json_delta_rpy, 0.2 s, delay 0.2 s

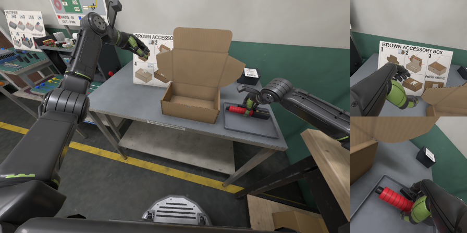R 554 -340 20, 0 0 -100, 95 -30 0, 43, tips 15 16 124, 21 75 126, 4 73 125, -12 70 121, -27 72 109. L 719 177 231, 10 -70 -71, -99 -14 0, 60, tips 15 -9 124, 21 -84 126, 4 -84 125, -12 -85 122, -27 -87 109. Base. Camera 102 3 447, 67 3 -74, 5 -100 0

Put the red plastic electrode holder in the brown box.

{"right": {"position": {"x": -2.4, "y": -2.5, "z": 20.3}, "rotation": {"roll": 0.0, "pitch": 0.1, "yaw": -0.2}, "grip": 0.27, "index": {"index_x": 0.0, "index_y": -3.4, "index_z": -1.3}, "middle": {"middle_x": -0.2, "middle_y": -3.0, "middle_z": -0.2}, "little": {"little_x": -0.1, "little_y": -2.2, "little_z": 0.1}}}
